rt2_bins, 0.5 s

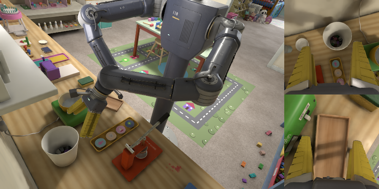R 499 -223 751, 19 -45 -87, -93 -38 0, 110. L 798 34 964, 58 -12 -81, -20 -98 0, 110. Camera 1007 461 1542, -62 -44 -65, -67 73 15

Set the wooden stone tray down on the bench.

0 122 142 160 128 128 128 0 128 128 128 128 128 128 2
